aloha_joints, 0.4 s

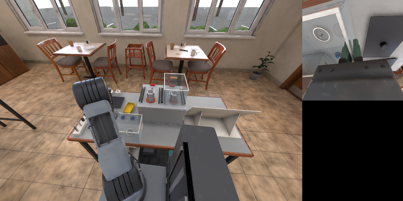R joints 57 35 110 1 35 31, 298 -361 850, 1 1 -100, 100 2 1, 8. Torso joints 495. Base. Head -83 43. Camera -50 84 1529, 9 -73 -68, -99 -12 0
[0.992, 0.617, 1.918, 0.014, 0.608, 0.548, 0.09, 0.495, 0.000, 0.000, 0.000, -1.451, 0.750]

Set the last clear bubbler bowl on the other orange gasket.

[0.992, 0.606, 1.920, 0.014, 0.616, 0.547, 0.00, 0.495, 0.000, 0.000, 0.000, -1.451, 0.750]
